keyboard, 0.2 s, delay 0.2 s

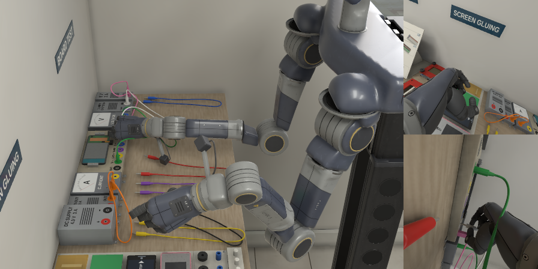R -262 948 1464, -41 40 82, -91 -10 -40, 0, tips 17 36 106, 19 57 108, 7 45 63, -10 43 56, -22 42 51. L -114 756 870, -52 59 62, 76 0 65, 14, tips 17 -27 106, 17 -68 108, 6 -44 74, -10 -40 66, -21 -39 60. Base. Camera 999, 0 55 84, 100 -1 0

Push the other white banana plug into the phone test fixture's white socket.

R> d1 f1 s2
